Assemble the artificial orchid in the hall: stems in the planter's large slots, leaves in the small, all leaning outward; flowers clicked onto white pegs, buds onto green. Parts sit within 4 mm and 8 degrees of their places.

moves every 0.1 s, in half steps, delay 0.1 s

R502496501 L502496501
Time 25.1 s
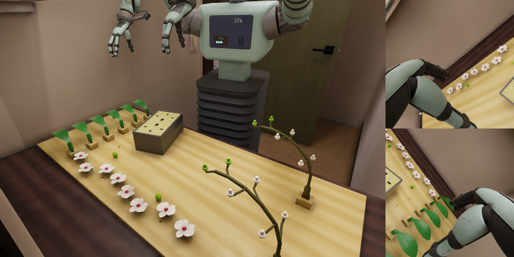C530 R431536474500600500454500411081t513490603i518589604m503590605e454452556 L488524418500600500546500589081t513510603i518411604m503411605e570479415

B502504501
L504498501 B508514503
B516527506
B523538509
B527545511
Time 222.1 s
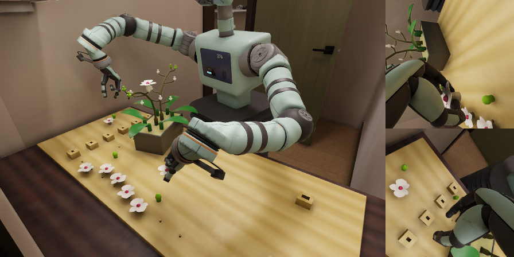C530 R418573451483592465559538571017t513519605i512561605m506536562e426514519 L482592360442582494504495400007t514480591i516458591m505463557e567568373

L505446596499514502500t500497499i501505497
L505450596500514500500m500500498
L503450597500516500500
L502452599500518500500
L500454600501518498500m500500499
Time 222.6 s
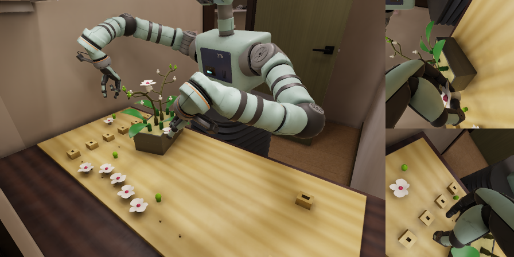C530 R418573451483592465559538571017t513519605i512561605m506536562e426514519 L483578386441580498492492401006t514479591i516458592m505463555e572563372

L500456600503518497500
L500458602503520497500
L498460602505522496500
L494464602505524494500
L492470602507524494500
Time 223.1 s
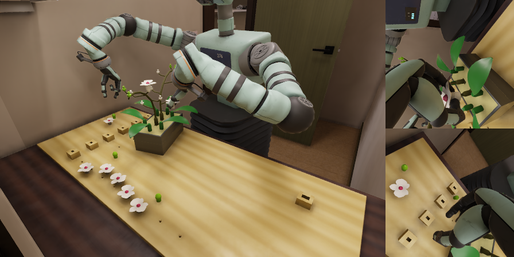C530 R418573451483592465559538571017t513519605i512561605m506536562e426514519 L482567413444582509475494403006t514479591i516458592m505463554e562558371

L491478598507522494500
L491488592507520494500
L490502574507518496500
L492514552505516496500
L496518530503510497500
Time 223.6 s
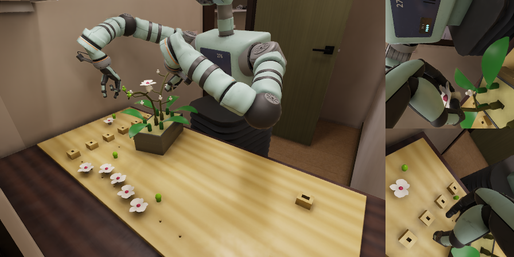C530 R417573451483592465559538571017t513519605i512561605m506536562e426514519 L480564438452584524456500410006t514479591i516458591m505463554e544558375

L499516513502506499500
L501510504
hold
L502498499
hold
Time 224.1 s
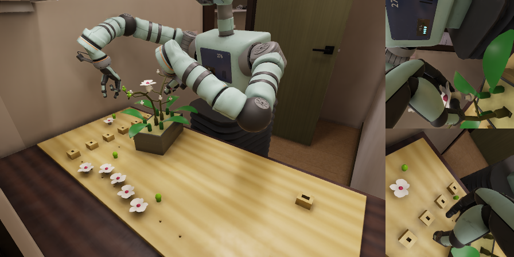C530 R417573451483592465559538571017t513519605i512561605m506536562e426514519 L479568442454584528451502413006t514479591i516458591m505463554e541561377

hold
hold
hold
L502498499
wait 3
L501498498502500499500
L500502494506500498500
L499504496
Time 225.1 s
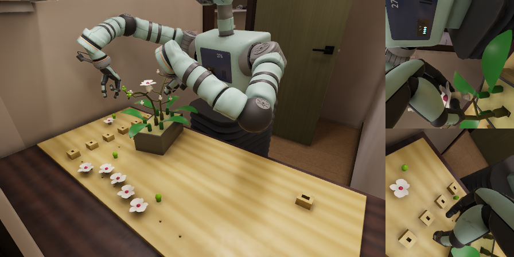C530 R417573451483592465559538571017t513519605i512561605m506536562e426514519 L479568441454584528451503413006t514479591i516458591m505463554e541561376

L501506502
L501504504
L500500506
L500500506
L500500506
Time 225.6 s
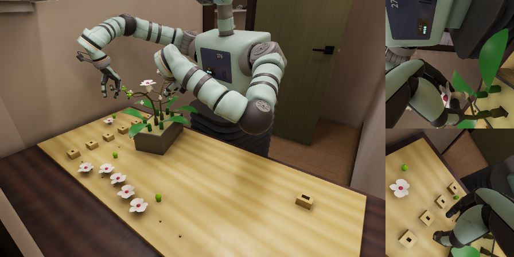C530 R417573451483592465559538571017t513519605i512561605m506536562e426514519 L479570441455584530451505413006t514479591i516458591m505463554e542563377

L501502502
L502504499
hold
L502500501
hold
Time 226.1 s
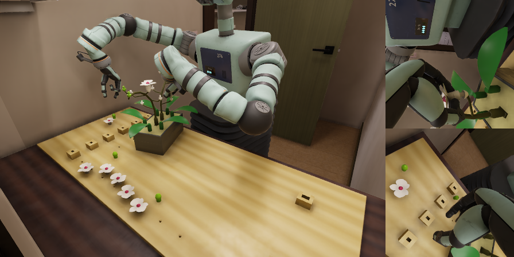C530 R417573451483592465559538571017t513519605i512561605m506536562e426514519 L479571441455584530451505413005t514479590i516458591m505463554e542563377

hold
L501494502
L501490502
L501486502
L502484501
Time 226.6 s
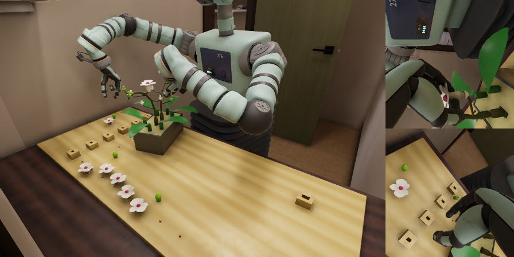C530 R417573451483592465559538571017t513519605i512561605m506536562e426514519 L478570441455584530451505413005t514479590i516458591m505463554e541563377

hold
L502494501
hold
hold
L506500498503500510500
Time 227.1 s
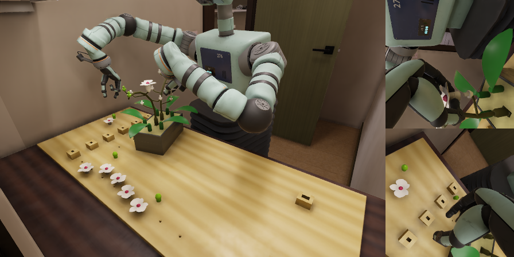C530 R417573451483592465559538571017t513519605i512561605m506536562e426514519 L479568441455584530451505413005t514479590i516458591m505463554e541561377

L509504495505500517500
L508504498504500513500
L504504501
L501504504
L498502507
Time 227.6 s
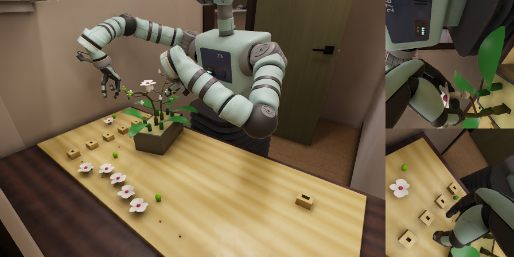C530 R418573451483592465559538571017t513519605i512561605m506536562e426514519 L480569441448579532451503413005t514479590i516458591m505463554e545566377

L498500507
L500500506
L501502504
L502504499
hold
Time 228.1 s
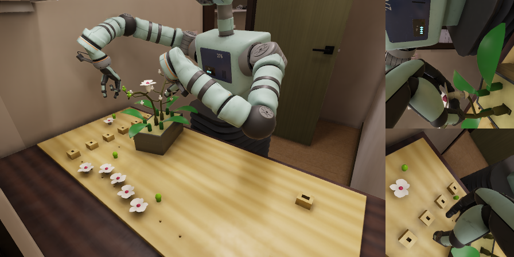C530 R417573451483592465559538571017t513519605i512561605m506536562e426514519 L479571442448579532451503413005t513479590i516458591m505463554e544567377

hold
hold
L501496502
L501490502
L502486501
